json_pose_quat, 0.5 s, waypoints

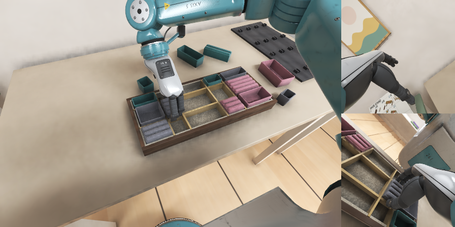R 453 -131 52, 1 0 -100, -100 1 -1, 53, tips 15 10 124, 21 78 125, 4 79 125. L 460 302 376, 57 0 -82, -82 1 -57, 96, tips 15 12 123, 21 -106 124, 4 -106 125. Base. Head -22 54. Camera 198 -27 393, 55 -22 -81, -37 -93 0
{"right": {"position": [0.453, -0.131, 0.052], "rotation": [0.004, -0.704, 0.710, -0.005], "gripper": 0.053, "thumb": [0.015, 0.010, 0.124], "index": [0.021, 0.078, 0.125], "middle": [0.004, 0.079, 0.125]}, "left": {"position": [0.460, 0.302, 0.376], "rotation": [0.214, -0.672, 0.677, -0.212], "gripper": 0.096, "thumb": [0.015, 0.012, 0.123], "index": [0.021, -0.106, 0.124], "middle": [0.004, -0.106, 0.125]}, "base": [0.000, 0.000, 0.000], "head": [-0.383, 0.941]}

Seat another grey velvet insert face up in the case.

{"right": {"position": [0.456, -0.130, 0.051], "rotation": [0.005, -0.704, 0.710, -0.006], "gripper": 0.056, "thumb": [0.015, 0.009, 0.124], "index": [0.021, 0.079, 0.125], "middle": [0.004, 0.080, 0.124]}, "left": {"rotation": [0.211, -0.675, 0.675, -0.209]}}
